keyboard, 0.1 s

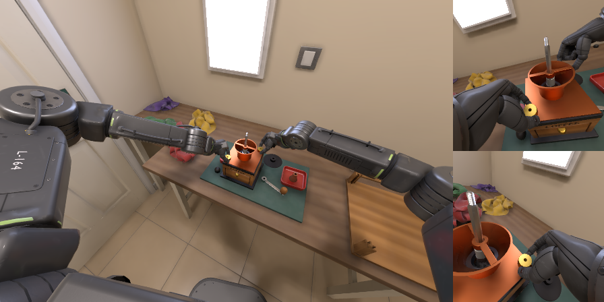R 147 445 457, -42 91 0, 3 1 100, 10, tips 13 24 104, 13 56 105, 5 37 55, -8 33 50, -18 33 45. L 5 445 411, 41 91 -8, -15 -2 -99, 10, tips 14 -24 104, 13 -56 105, 6 -37 55, -8 -33 50, -17 -34 45. Base. Camera 574, 0 70 71, 100 0 0

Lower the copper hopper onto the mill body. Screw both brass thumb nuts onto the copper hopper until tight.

R> r1 e5 x10 thumb -1 -2 0 L> r1 e4 x10
